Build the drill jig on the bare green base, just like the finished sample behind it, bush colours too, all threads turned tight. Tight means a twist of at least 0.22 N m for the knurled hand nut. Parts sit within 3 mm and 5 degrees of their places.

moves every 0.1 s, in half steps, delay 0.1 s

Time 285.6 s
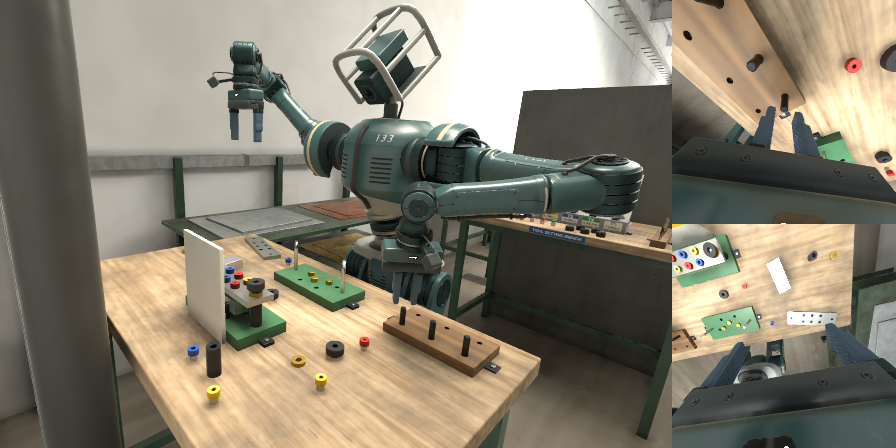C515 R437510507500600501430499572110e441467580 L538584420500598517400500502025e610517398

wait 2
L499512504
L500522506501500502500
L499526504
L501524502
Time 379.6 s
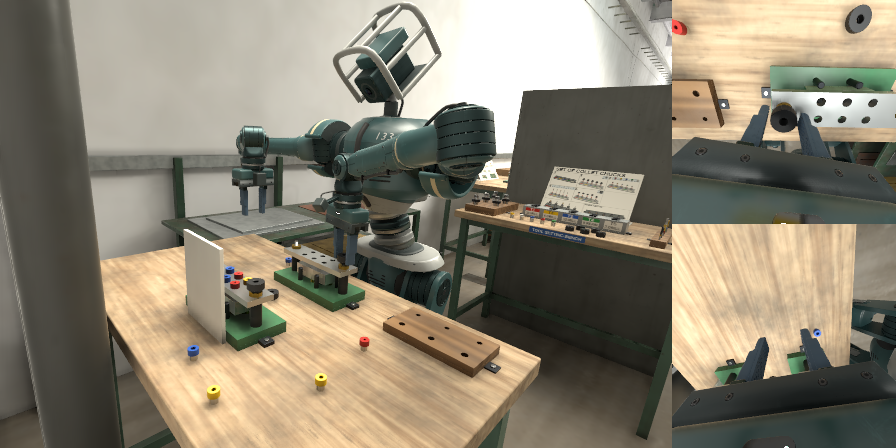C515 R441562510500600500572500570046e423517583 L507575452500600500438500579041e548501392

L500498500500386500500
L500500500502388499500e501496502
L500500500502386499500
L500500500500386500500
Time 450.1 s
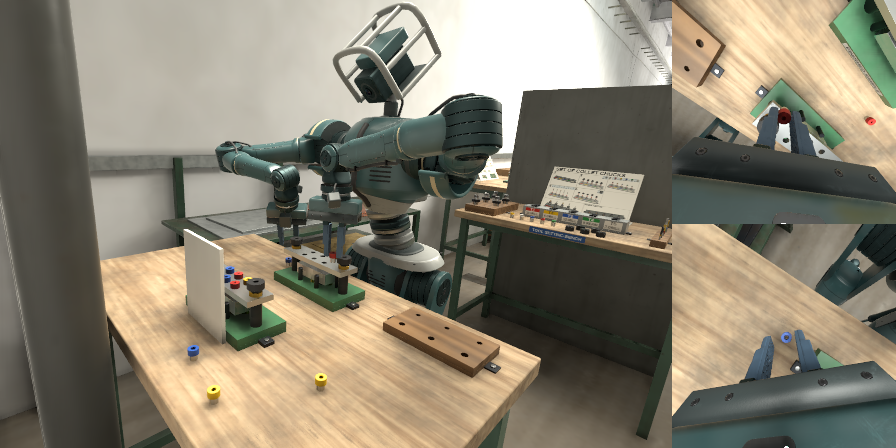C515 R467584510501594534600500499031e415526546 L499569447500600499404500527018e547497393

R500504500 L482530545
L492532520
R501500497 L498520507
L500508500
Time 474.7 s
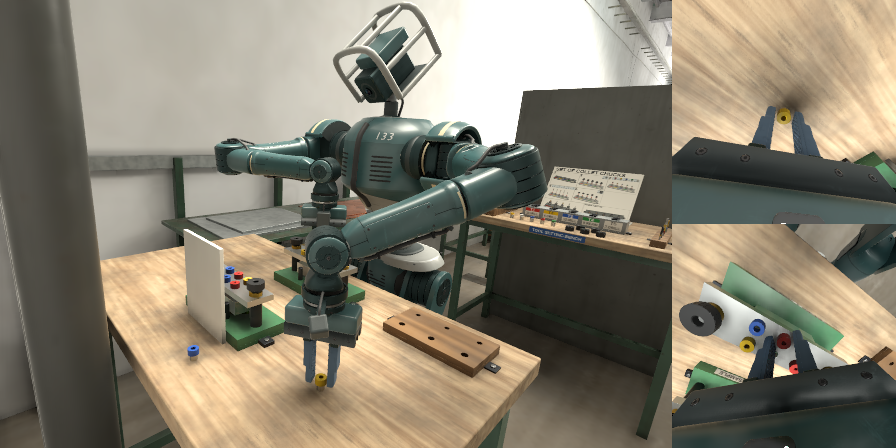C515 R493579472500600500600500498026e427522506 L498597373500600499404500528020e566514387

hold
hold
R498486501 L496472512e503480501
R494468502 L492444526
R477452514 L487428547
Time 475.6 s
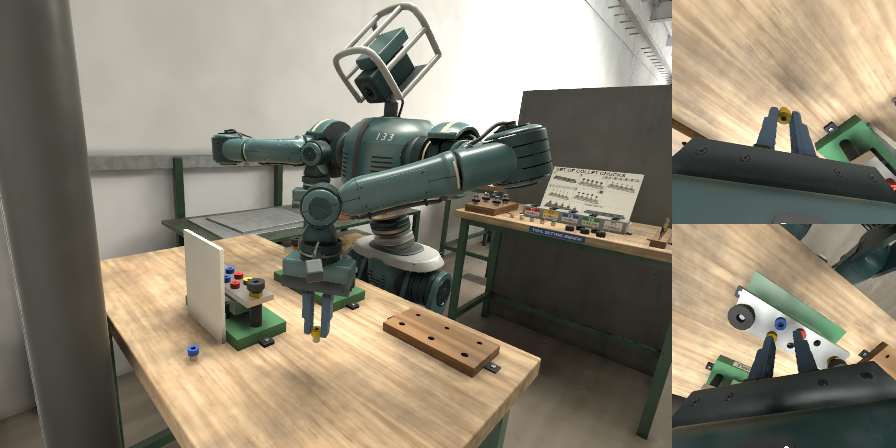C515 R485568477500600500600500498026e421516516 L494581387500600499404500528018e566506388

R418488557e469488623 L503470603e489474504
R418490557 L505476604e484478503
R419490558 L508478605e479478505
R417492559 L508480605e472482506
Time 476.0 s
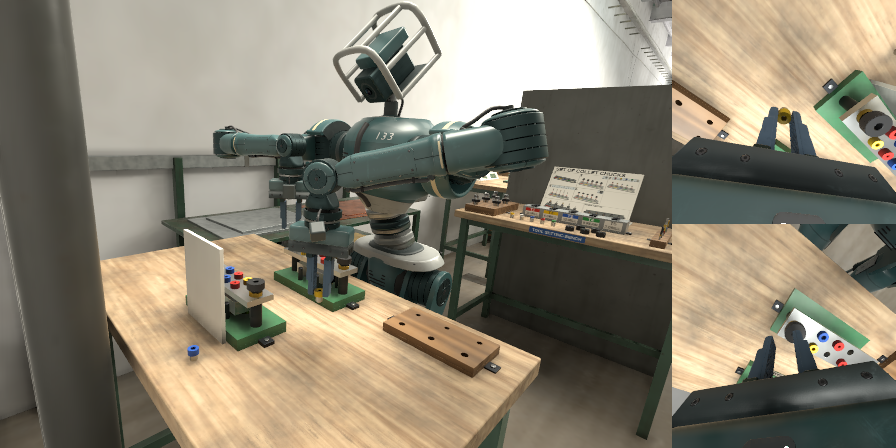C515 R469565490500600500600500498026e414514542 L495574409500600499404500528018e564501388

R416492557 L510480605502500499500e465480508
R418490557498500501500 L510480605e457478511
R422492555 L508480605e448480514
R432492547 L508480605e441478519
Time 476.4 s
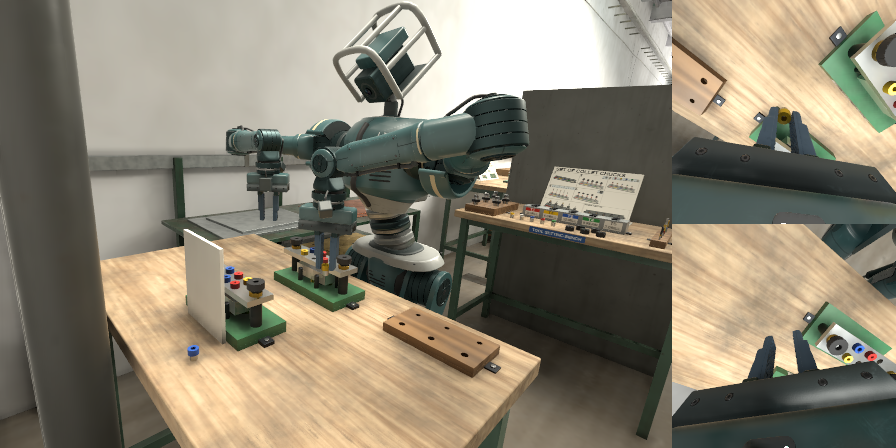C515 R452564502501600500600499498026e417514569 L497570431500600499404500528018e557496390

R447494536 L510482605e435476525
R471496521 L509490603e425480533
L508500599e423488534
L507522574e434502530
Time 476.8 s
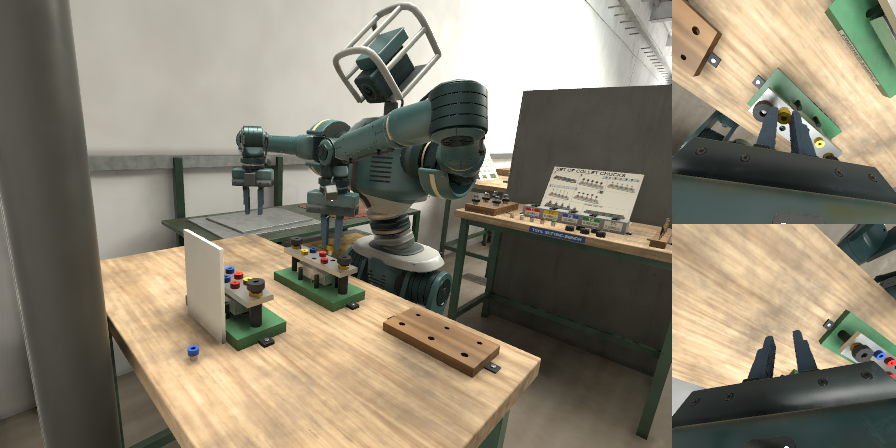C515 R441562510501600500600499499026e423514583 L499566453500600499404500528018e543492396

L504538541e455516518
L502534516e479518505
L499520504e493510498
L500508500
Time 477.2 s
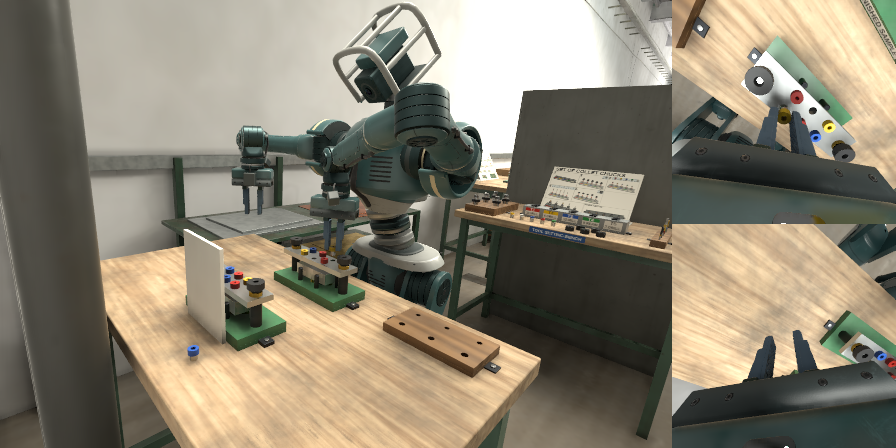C515 R441562510501600500600499499026e423514583 L500572463500600499404500527018e532494401

L500504500
hold
hold
hold
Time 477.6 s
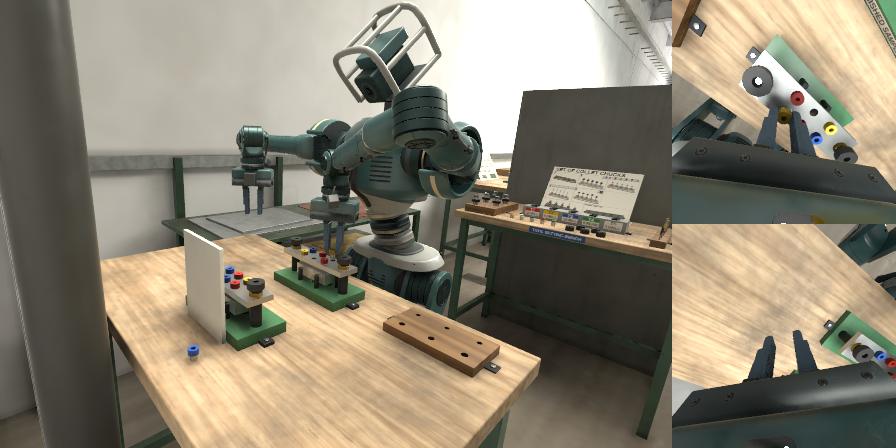C515 R441562510501600500600499498026e423514583 L500573463500600500404500528018e532494401

L501504502
L501508504
L501508504
L501508502
L500508500
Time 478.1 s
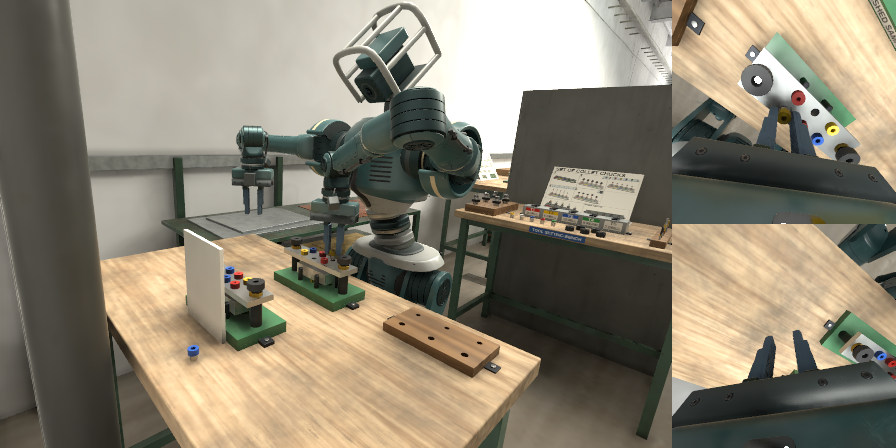C515 R441562510501600500600499498026e423514583 L500575464500600500404500528018e531495401

L499512498
L500516500
L500520500
L500514500501500502500
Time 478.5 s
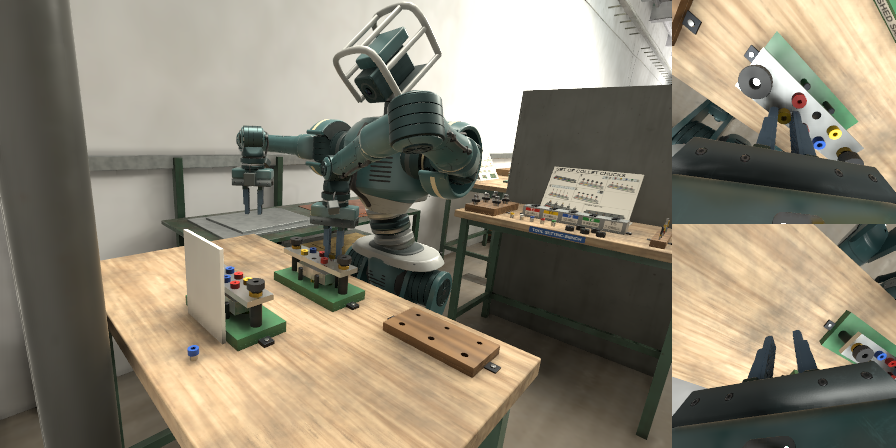C515 R441562510501600500600499498026e423514583 L500577464500600499404500527018e530496401

hold
hold
L500506500500500500510
L500506500500500500508
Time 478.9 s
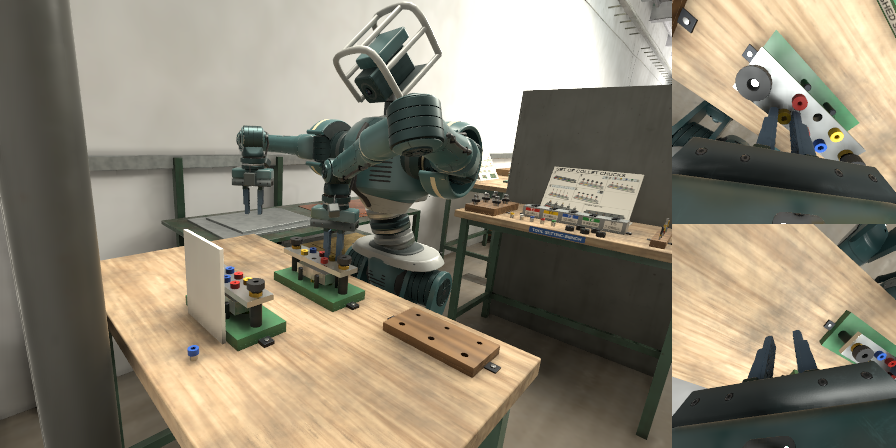C515 R441562510501600500600499498026e423514583 L500578464499600500404499527018e530497401

hold
hold
hold
hold
L501470497502496499500
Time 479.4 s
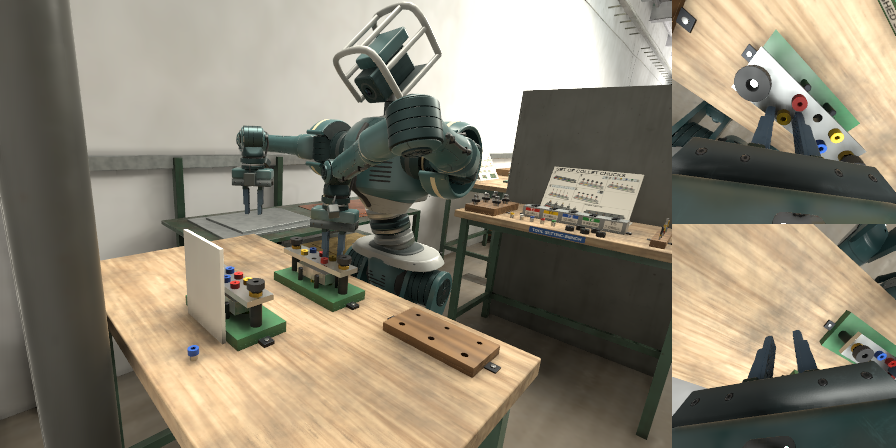C515 R441562510501600500600499498026e423514583 L500579464499600500404499527026e530497401

L498442488504490499505
R500500500 L488434460506482498500
L478448431509476497500
L471472411512474498500
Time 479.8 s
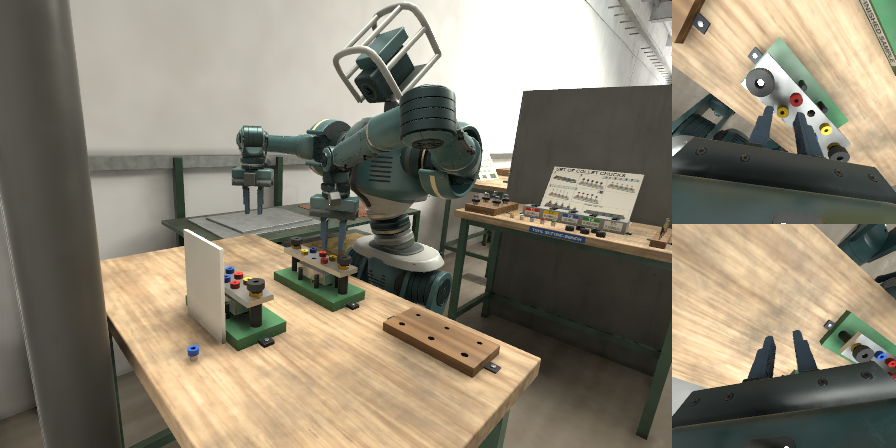C515 R441562510501600500600499499026e423514583 L499570461500600502402500521031e536493398

L468494403511474500500e568516472
L469508401510474499500e558520477
L467512401510474499500e546526481
L466516399511474500500e536524487
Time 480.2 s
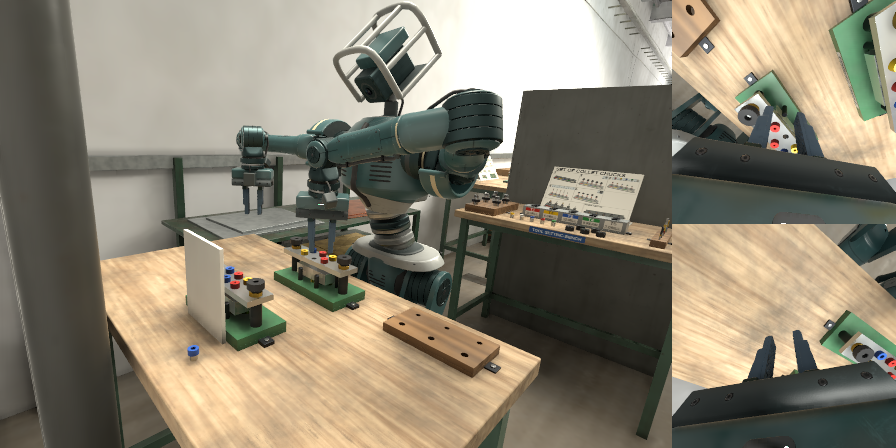C515 R441562510501600500600499498026e423514583 L492567441500599511400500502031e551496392

L466514399509474501500e528522490
L466514399510474503500e523522492
L466514399510472503500
L466514399510472503500
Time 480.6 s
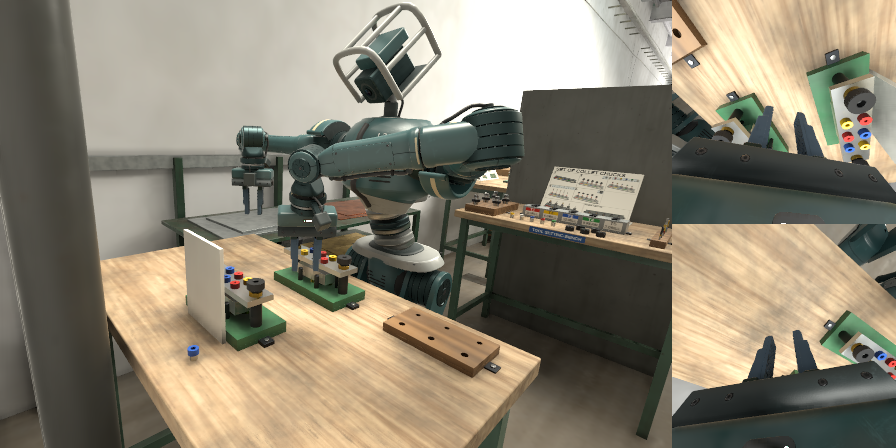C515 R441562510501600500600499498026e423514583 L485569420497598519401500483031e557502389

L465514400510474503500
L459514402510474503500
L452516407510474505500
L438522420508474506500
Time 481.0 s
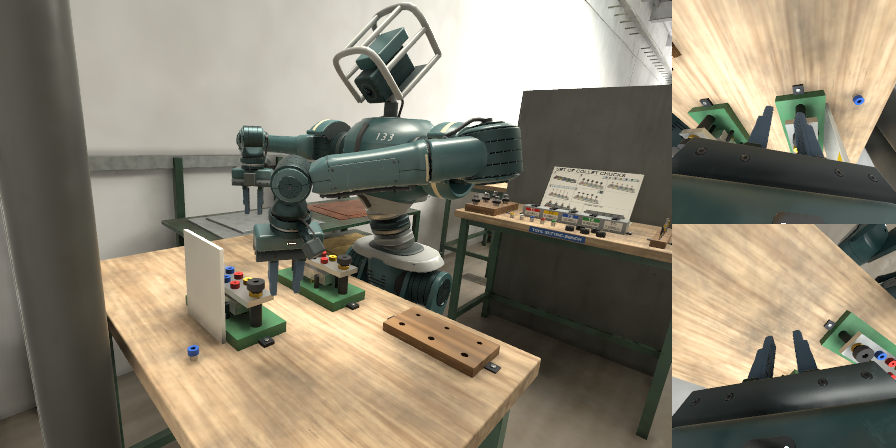C515 R441562510501600500600499498026e423514583 L477572399491596525407501464031e556507389

L422528441508474506500
L405532470508474506500
L396534494509474507500
L393538510507474508500
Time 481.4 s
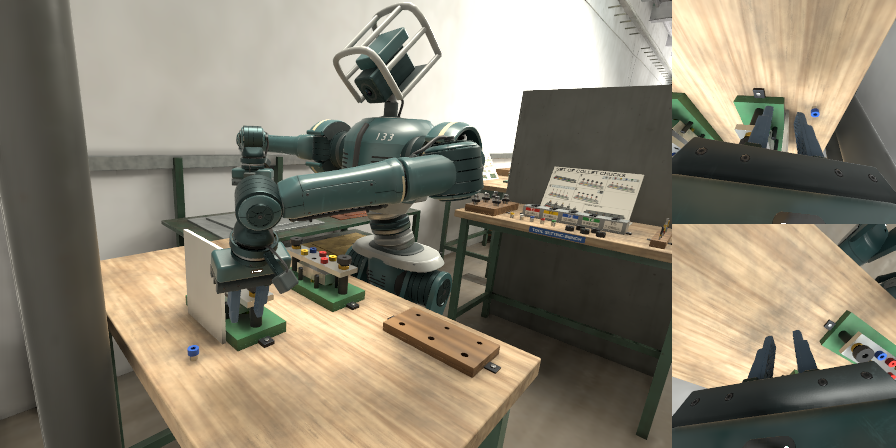C515 R441562510501600500600499498026e423514583 L462578386482594530415501447031e542514393

L400542516506474506500
L423546517505478507500
L449546512502484506500
L476534504
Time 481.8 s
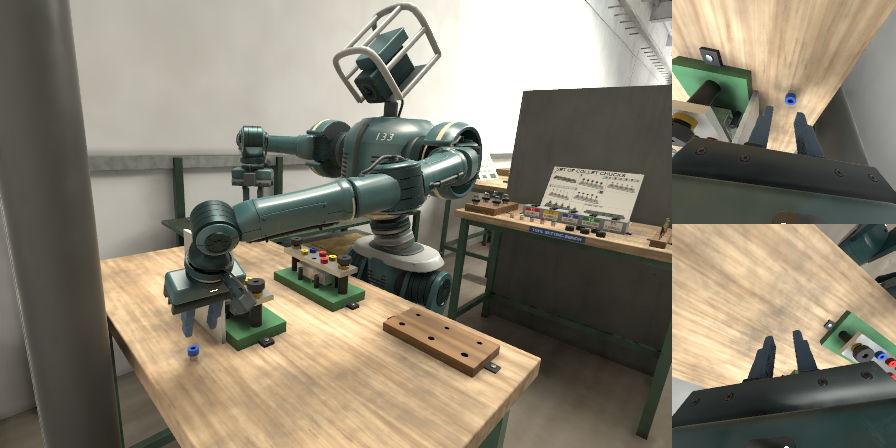C515 R441562510501600500600499498026e423514583 L443586388473591531426501433031e524523403

L491520503
hold
L498504501500500500500
hold
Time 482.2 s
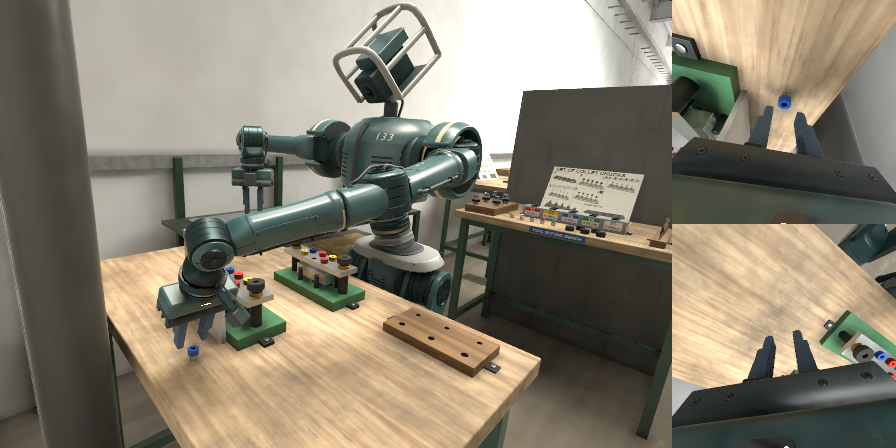C515 R441562510501600500600499499026e423514583 L440591389471591530428500431031e521527406

hold
hold
hold
L501512504
L502522506
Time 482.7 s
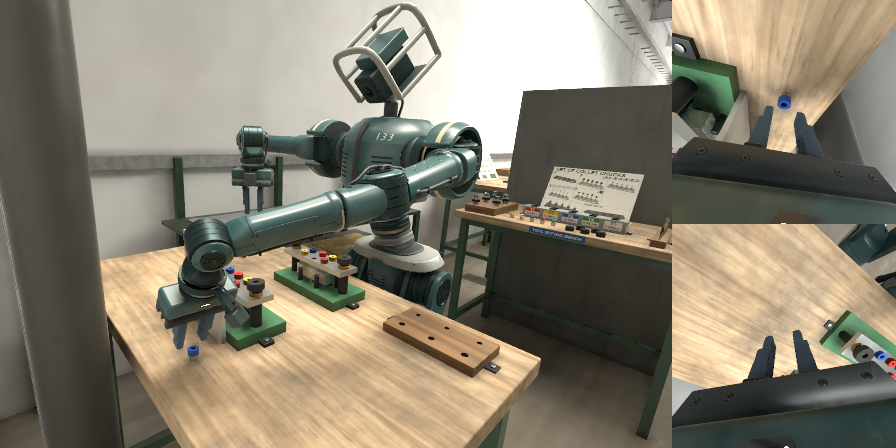C515 R441562510501600500600499498026e423514583 L440591389471591530428500431031e521527407

L502524506
L499516503
L498508501
hold
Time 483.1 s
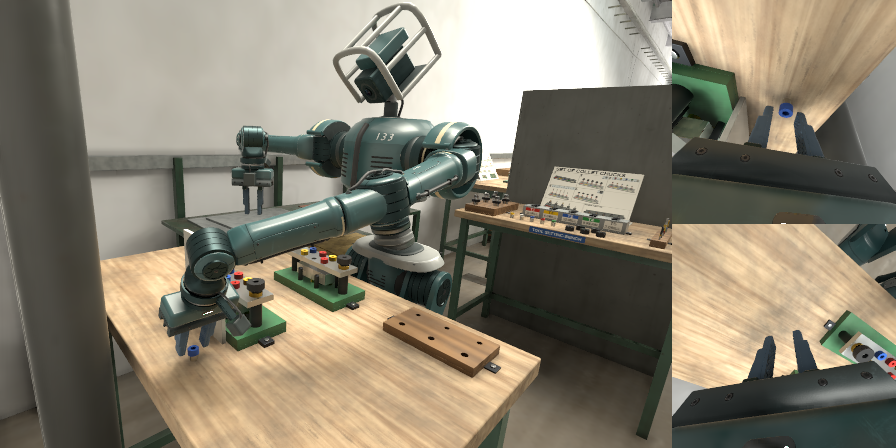C515 R441562510501600500600499498026e423514583 L440596390471591530428500431031e521529407

hold
L502502499498500501469
hold
hold
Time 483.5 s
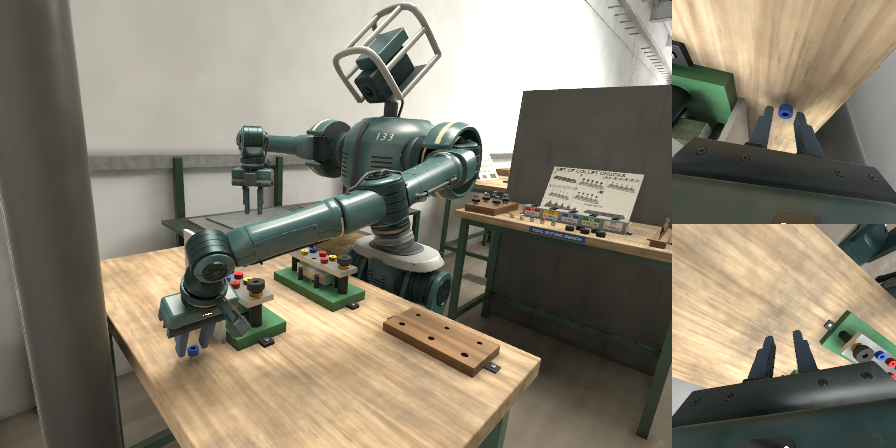C515 R441562510501600500600499498026e423514583 L440596390471591530428500431025e521529407

hold
L498498501
hold
hold
